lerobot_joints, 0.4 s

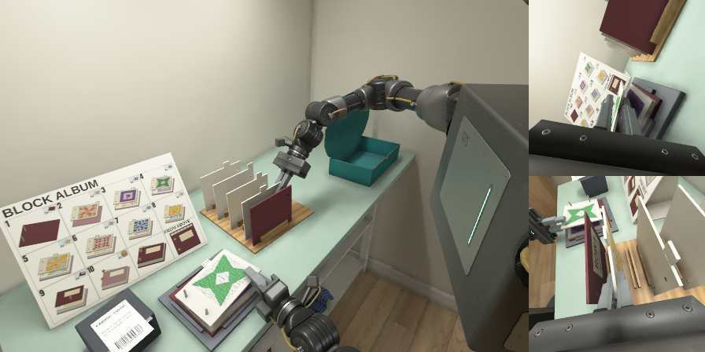R joints 77 67 -89 112 -39 6 -108, 528 -281 122, 34 63 -70, 88 -48 0, 4. L joints 4 15 -46 109 14 -14 -70, 512 11 63, 84 -54 0, -9 -14 -99, 14. Torso joints 766. Base. Camera 299 459 620, 30 -82 -50, -95 -32 -5
{"right_j1.pos": 77.2, "right_j2.pos": 66.8, "right_j3.pos": -89.1, "right_j4.pos": 111.7, "right_j5.pos": -38.6, "right_j6.pos": 6.0, "right_j7.pos": -108.3, "right_grip.pos": 3, "left_j1.pos": 3.7, "left_j2.pos": 15.1, "left_j3.pos": -45.8, "left_j4.pos": 109.2, "left_j5.pos": 13.9, "left_j6.pos": -13.7, "left_j7.pos": -70.4, "left_grip.pos": 13, "t1.pos": 766.4, "forward.pos": 0.0, "left.pos": 0.0, "turn_left.pos": 0.0}

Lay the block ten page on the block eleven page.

{"right_j1.pos": 82.3, "right_j2.pos": 68.1, "right_j3.pos": -86.2, "right_j4.pos": 114.3, "right_j5.pos": -44.2, "right_j6.pos": 8.2, "right_j7.pos": -103.8, "right_grip.pos": 0, "left_j1.pos": 0.5, "left_j2.pos": 18.0, "left_j3.pos": -46.2, "left_j4.pos": 113.4, "left_j5.pos": 15.2, "left_j6.pos": -13.5, "left_j7.pos": -71.1, "left_grip.pos": 13, "t1.pos": 766.0, "forward.pos": 0.0, "left.pos": 0.0, "turn_left.pos": 0.0}
